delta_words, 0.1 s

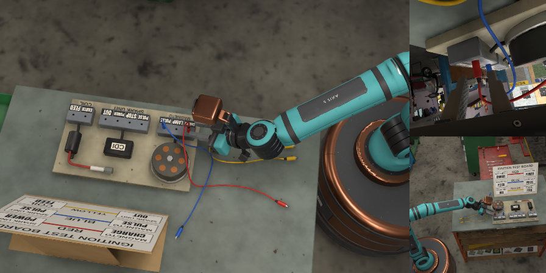R -3 1351 594, -80 49 35, -40 0 -92, 27. Base. Camera 1436, 1 92 39, 100 -1 0

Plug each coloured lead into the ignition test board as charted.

R right 37 up 35 near 28 tipnear 6 cw 14 tipright 11 open 1 B500500500
